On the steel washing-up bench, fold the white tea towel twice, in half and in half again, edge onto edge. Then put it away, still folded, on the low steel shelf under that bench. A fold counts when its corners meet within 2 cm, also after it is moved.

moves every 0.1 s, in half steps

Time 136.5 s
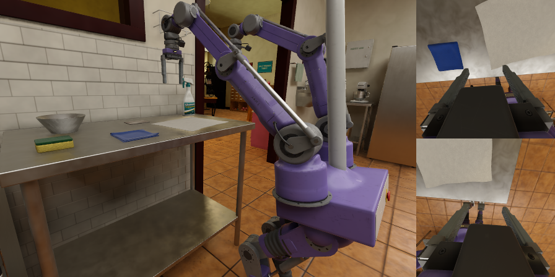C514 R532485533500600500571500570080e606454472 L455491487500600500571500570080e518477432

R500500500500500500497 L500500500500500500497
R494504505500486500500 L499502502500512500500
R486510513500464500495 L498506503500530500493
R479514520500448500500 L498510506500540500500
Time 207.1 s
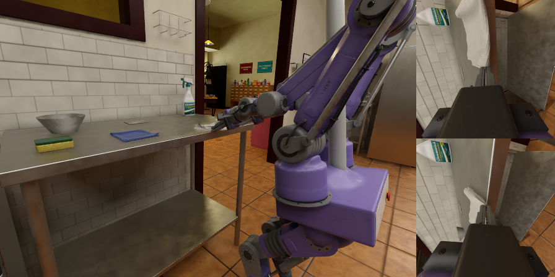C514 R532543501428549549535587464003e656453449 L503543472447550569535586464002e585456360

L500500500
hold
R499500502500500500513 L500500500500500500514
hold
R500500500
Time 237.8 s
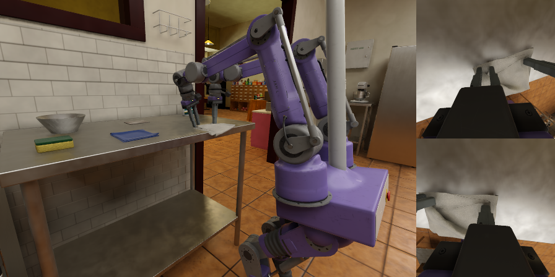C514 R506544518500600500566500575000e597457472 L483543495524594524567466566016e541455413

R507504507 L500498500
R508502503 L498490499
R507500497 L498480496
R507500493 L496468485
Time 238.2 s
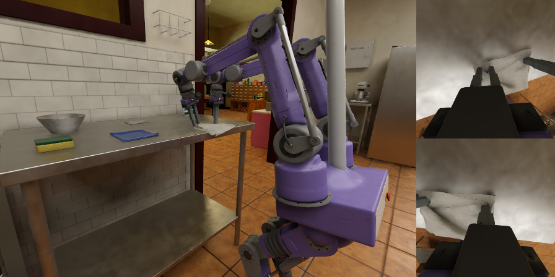C514 R508544518500600500566500575000e598457472 L482541495524594524567466566016e542455412

R508498491 L495460472500500500504
R506492495 L497462466
R505482496 L500468466500500500506
R506466495 L501478471
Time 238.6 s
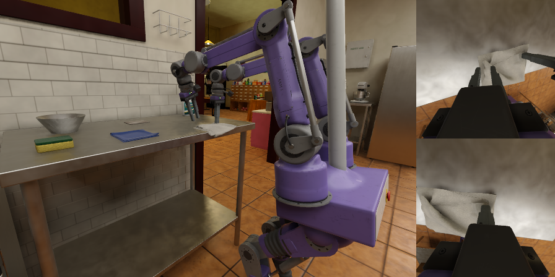C514 R509542517500600500566500575000e600456471 L482533488524594524567466566022e545453408

R510456490 L500488478
R511462488 L500494486
R510476490 L501496491
R506490495
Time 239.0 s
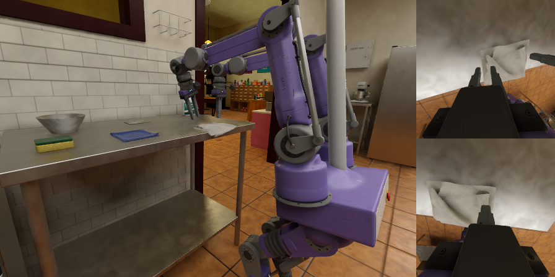C514 R512534515500600500566500575000e603454469 L482531485524594524567466566022e547452406

hold
hold
R507494493496514512510 L511498495503516517500
R517486483491528523514 L523496492509532533503
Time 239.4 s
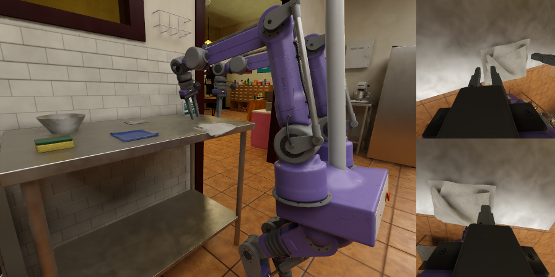C514 R512534514497600499569503572000e606453468 L482531484521595524571468562022e549451405

R525482478489534529500 L534492487511536540500
R523484477491536530512 L534494487511538540505
R520488478489536529500 L530498489510538541500
R520492478489536529507 L528498488512538542500
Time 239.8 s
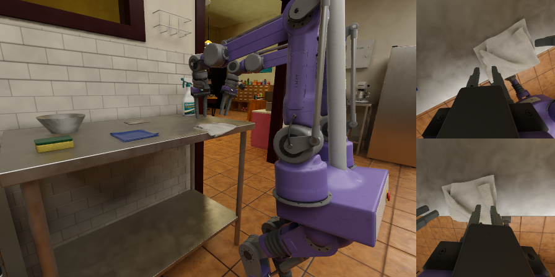C514 R517530509474596495583525551022e621449460 L489530482499596529592489537028e563448393

R523492477489536529500 L531496487512540542500
R523494474489536529504 L532496486510540541506
R522496476489536529500 L532498486511538540500
R523498474491536530504 L534500487511538540503
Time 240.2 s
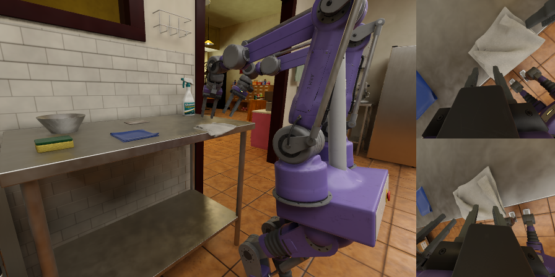C514 R522529504455589498585544527033e636449450 L496529479482590539598514511034e575450377

R524502473491536530500 L535502485512538542500
R525504471488534531504 L539502483512538542504
R527506472488534531500 L539506483511538540500
R525508474489536529504 L535508485511538540504
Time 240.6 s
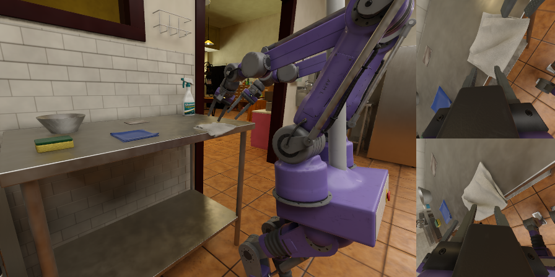C514 R528530498434575507575567498041e652452439 L505530475468577556586548483041e586456361

R524510475489536529500 L532510486510540541500
R522514479489536529503 L529516483510540541503
R520528482491536528500 L524528483511538540500
R516540484491534528500 L517538485511536540500
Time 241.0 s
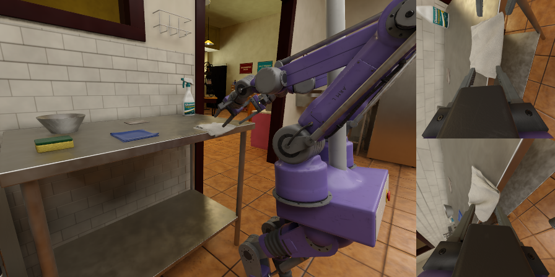C514 R533534493423560522554580474048e667459435 L511534472466561572560573467048e597463352

R512542489491526523500 L512542489509530533500
R508538491494520515500 L507540493506522523500
R503526495496512509500 L503526495503514514500
R501514498498506506500 L501512498501508506503
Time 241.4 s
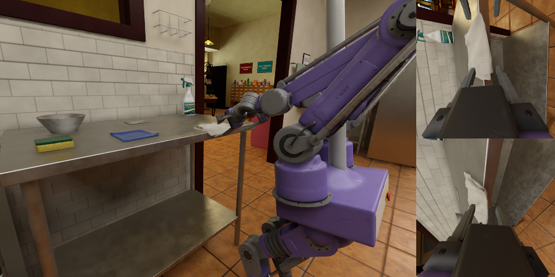C514 R535541491420550532538585463048e668458441 L513541470468550580539584462048e600462359

hold
hold
L500500500500500500500
hold
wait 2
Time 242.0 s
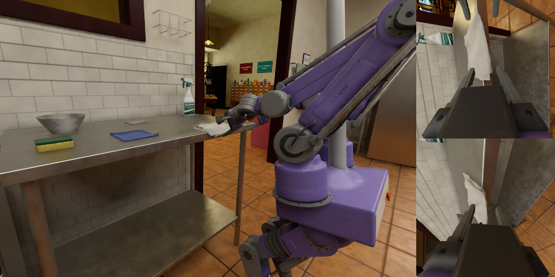C514 R535542491420550533537585462048e667458442 L513542470469550581537585462051e600461361

R484506516 L487506515
R469512530 L471510531
R461514539 L460514540
R465512537498500499482 L463514535500500500479
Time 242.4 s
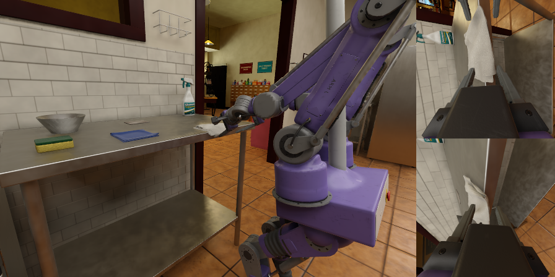C514 R529544496420549533537585462048e653452445 L508544475469550581538585462051e588454370

R481504521 L482506519
R495498504500500500462 L497498505499500502460
R501496498 L501496498499500502473
R501496498500500500467 L500496500500500500477
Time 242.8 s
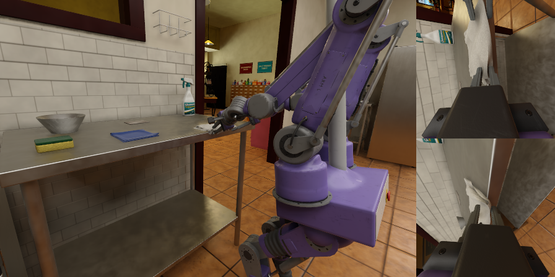C514 R527544499420550533537585462018e648451447 L505544478468550581537585462010e584452374

R499496502 L499496502
L500498500
R500498500 L500498500
R500494500498500499500 L500494500498500499500
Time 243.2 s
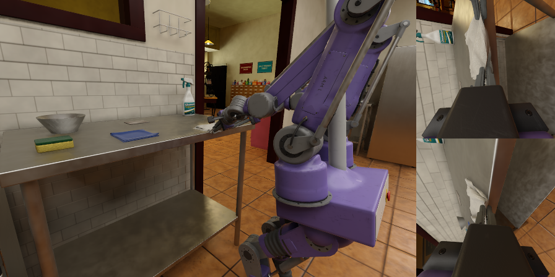C514 R527544499420550533537585462003e649451446 L505544478469550581537585462004e584452373

R501480498491500489500 L500480500490500490500
R504464498482500480500 L502464497482500480500
R506450495479500481500 L505448493479500478500
R506438495481500482500 L506438492479500481500
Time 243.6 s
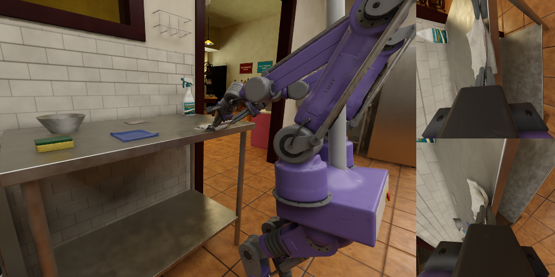C514 R527536498426562526546575453003e657454441 L506536477475562574546575453004e591455368

R510426492483500483500 L510428490483500483500
R515420486483500483500 L512420486483500483500
R517424483479500481500 L516424484480500479500
R517434483477500477500 L517434483477500477500
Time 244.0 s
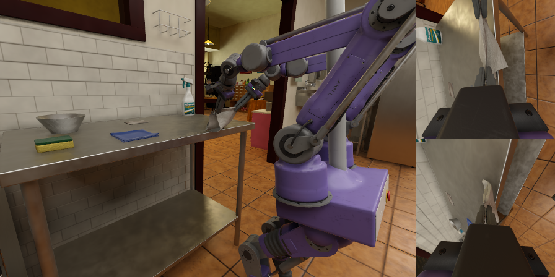C514 R531520495436575516556560443003e662456439 L508520474485575564556560443003e594457365

R516448484475500476500 L517446483475500476500
R517458483474500475500 L517456483475500476500
R520466478474500475500 L521466480474500475500
R524472475474500475500 L524474475474500475500
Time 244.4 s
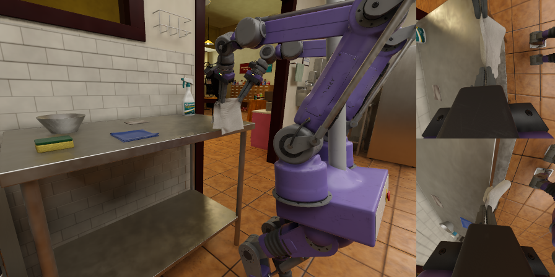C514 R535510491451587501565537434003e656453441 L513510470500587548565537434003e589454369

R527478472474500475500 L528478471474500475500
R532482468475500476500 L532482468475500476500
R532488468479500478500 L532488468479500478500
R528494471481500482500 L529494472482500480500
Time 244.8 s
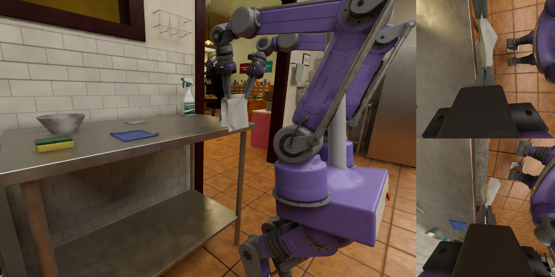C514 R541506485467593485569513429003e651452443 L519506463516593532570512429003e585452373

R519498479486500488500 L519498479487500486500
R510500490493500493500 L510500490493500493500
hold
L500500500
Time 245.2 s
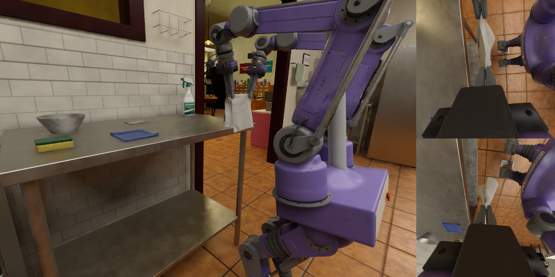C514 R544505482473594478570503429003e650451443 L522505460522594526570503429003e584452374

R500500500
hold
hold
hold
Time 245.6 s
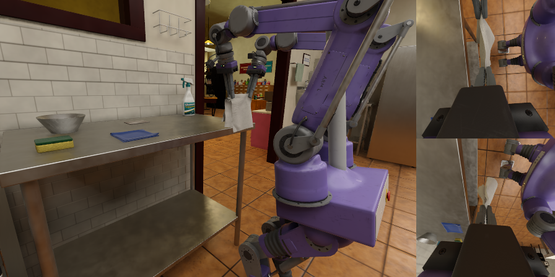C514 R544505482473594479570504429003e650451443 L522505460522594527570503429003e584452374

hold
hold
hold
hold
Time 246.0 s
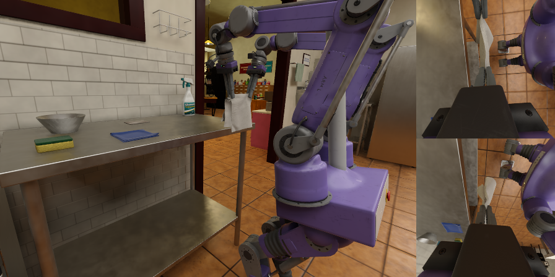C514 R544505482473594479570504429003e650451443 L522505460522594527570503429003e584452374

hold
hold
hold
hold
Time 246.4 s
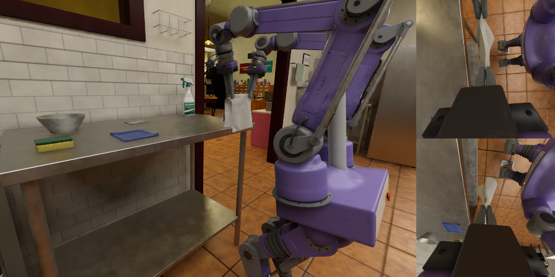C514 R544505482473594479570504429003e650451443 L522505460522594527570503429003e584452374

hold
R492510509516500516500 L493510507516500516500
R484520516533500533500 L484520516532500532500
R486524517540500540500 L483524517540500540500
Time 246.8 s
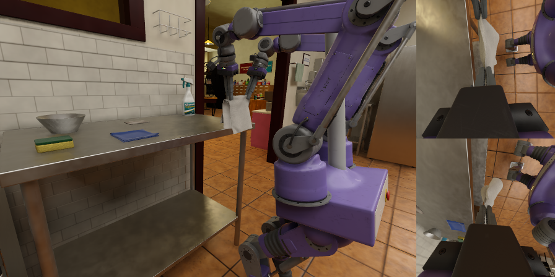C514 R542508484463592490569520430003e657454441 L520508462512592537569519430003e589454369

R482524519542500541500 L482524519544500542500
R478524521544500542500 L478522521544500542500
R481520521542500541500 L479520520542500541500
R486514517535500534500 L485516514535498534500
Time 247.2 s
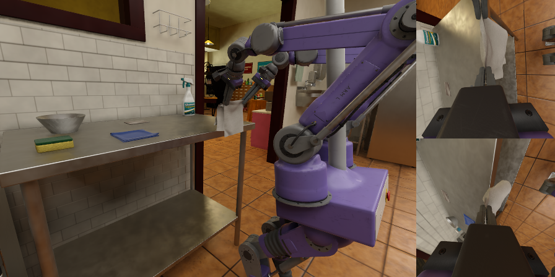C514 R538513488436575516556560443003e674462438 L516513467485575565556560443003e603464358

R489510512526500525500 L490512510525498524500
R493506507516500516500 L493506507514500515500
R497504505507500507500 L495502504507500507500
hold
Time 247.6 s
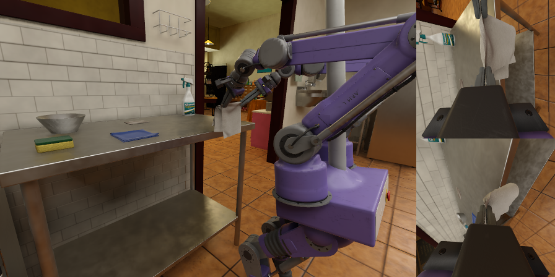C514 R536514490427563526547574452003e679466437 L514514468476564573547574452003e608468354

R500500500 L500500500502500501500
hold
hold
hold
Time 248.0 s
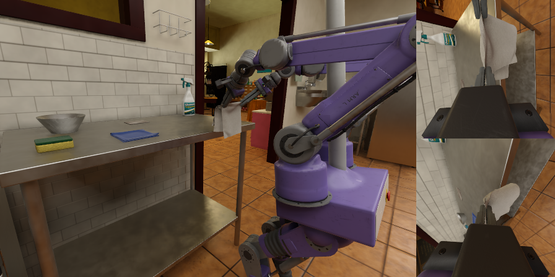C514 R536514490427563526547574452003e679466437 L514514468476563574547574452003e608468354

hold
hold
hold
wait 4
R505522496484500484500 L505522496483500483500
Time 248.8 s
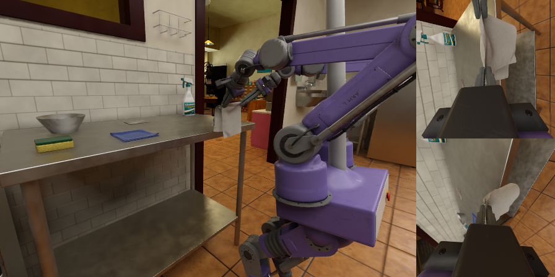C514 R536514490427563526547574452003e679466437 L514514468476563574547574452003e608468354

R508544491467500467500 L508544491465500466500
R506550492458500459500 L506550492458500459500
R503548495455500456500 L503550495456500458500
R489544512458500459500 L489544512458500459500
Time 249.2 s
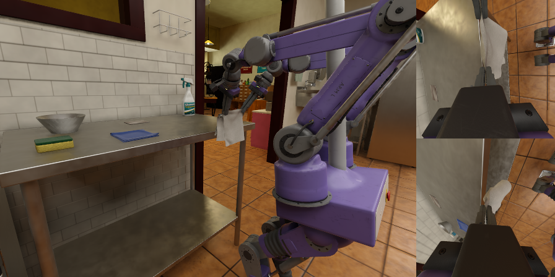C514 R538524488448585504563542435003e662456439 L516524467497585552564542436003e594457364

R467536533461500461500 L468536532460500463500
R451532549468500468500 L450532548467502470500
R446530557477500477500 L444530556475500476500
R446524557483500483500 L445524559483500483500
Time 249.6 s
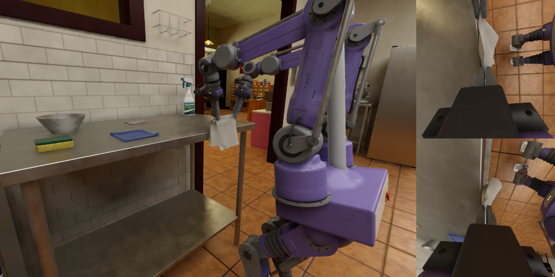C514 R528532497469593482570510429003e632448452 L506532476519594530570509429003e569448387

R445520559489500488500 L443520558488500489500
R443520558493500493500 L443520558493500493500
R445520554 L444520556
R450520551 L450520551
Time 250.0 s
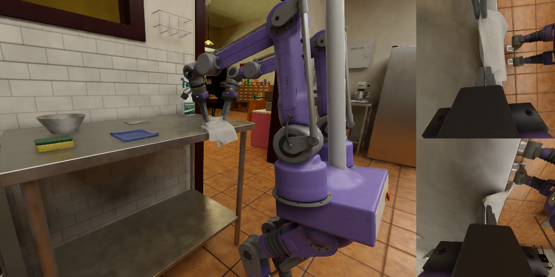C514 R516537510475594476570500429003e613451466 L494537489525594524570500429003e551451404

R455520547500500500500 L455520547
R459518542 L459518542
R465518537 L463518535
R477512523 L477512523
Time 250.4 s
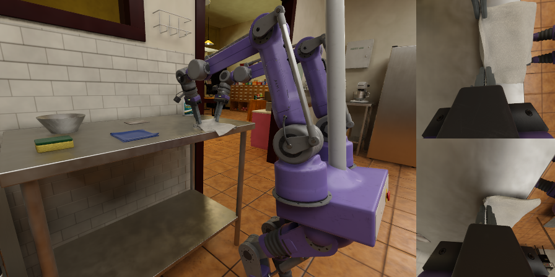C514 R508540518476594476570500429003e603455474 L486540497524594524570500429003e542455413

R489506512 L489506512
R497500505 L497500505
R499500502
hold
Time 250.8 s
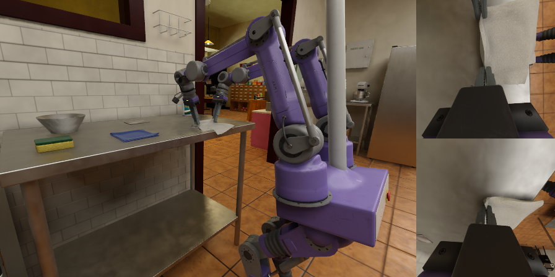C514 R505541521475594476570500429003e601456475 L483541500524594524570500429003e541456414

L500502500498500499500
hold
L500500500
hold
R500500500500500500521 L500500500500500500521
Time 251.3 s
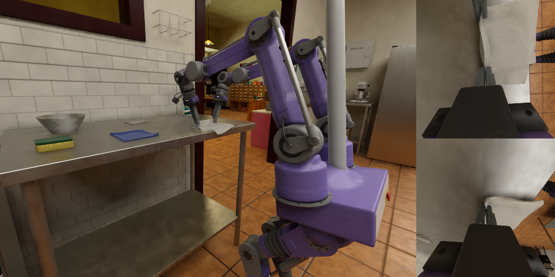C514 R505542521475594476570500429003e601456475 L483542500525594524570500429003e540456415

R500498500 L500498500
R500494500500500500525 L500494500500500500520
R505478503 L496476495501494496500
R509460508500500500505 L491458489498488492505
